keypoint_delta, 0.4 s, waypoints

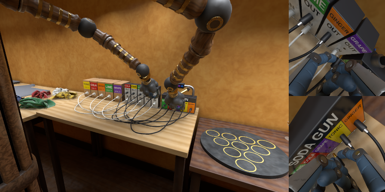R 233 383 980, 28 76 59, -32 65 -69, 0, tips 0 22 145, 15 1 177, 0 -25 103, -14 1 178. L 65 317 1045, 26 76 60, 31 -65 69, 0, tips 0 -23 144, 15 -1 178, 0 24 102, -15 -1 178. Base. Camera 429, 0 29 96, 100 -1 0

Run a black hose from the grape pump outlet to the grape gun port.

R500500500t500506492i482500488m500500509r518500489 L502503509501500501501500501t500492489i483500489m500501509r517500490 B500500500
